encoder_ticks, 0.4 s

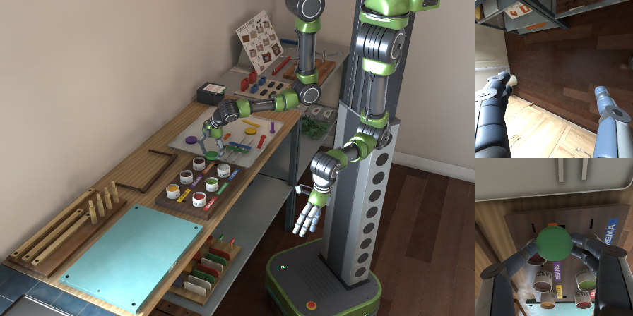R joints 6 -11 102 -29 -60 -126, 448 -302 90, 8 2 -100, -64 77 -3, 49, tips 0 -34 144, 12 33 146, -12 32 146. L joints 26 -17 120 5 -109 6, 385 358 166, 50 24 -83, -69 -46 -55, 126, tips 0 75 145, 12 -74 147, -12 -74 147. Torso joints 816. Base. Camera 1135 1395 1305, -36 -75 -56, -90 43 0
2117,1919,3212,1714,1370,609,49,0,-34,144,12,33,146,-12,32,146,2342,1853,3418,2102,806,2121,126,0,75,145,12,-74,147,-12,-74,147,816,0,0,2048

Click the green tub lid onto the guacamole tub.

1923,1952,3209,1710,1408,594,34,0,-11,138,12,14,142,-12,14,142,2342,1853,3418,2102,806,2121,126,0,75,145,12,-74,147,-12,-74,147,816,0,0,2048
